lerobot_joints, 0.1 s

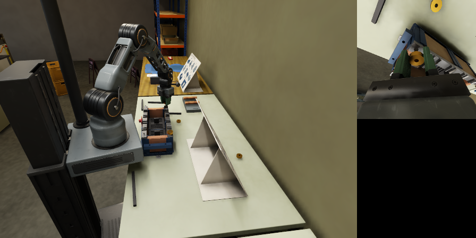R joints -42 38 100 0 42 10, 410 321 155, 0 1 -100, 53 -85 0, 29. Torso joints 579. Base. Camera 97 -736 682, 31 80 -51, 94 -35 2
{"j1.pos": -42.5, "j2.pos": 37.9, "j3.pos": 99.9, "j4.pos": 0.2, "j5.pos": 41.9, "j6.pos": 10.4, "grip.pos": 30, "t1.pos": 578.8, "forward.pos": 0.0, "left.pos": 0.0, "turn_left.pos": 0.0}

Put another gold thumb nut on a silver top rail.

{"j1.pos": -42.6, "j2.pos": 38.7, "j3.pos": 99.8, "j4.pos": 0.2, "j5.pos": 41.2, "j6.pos": 10.5, "grip.pos": 1, "t1.pos": 578.8, "forward.pos": 0.0, "left.pos": 0.0, "turn_left.pos": 0.0}
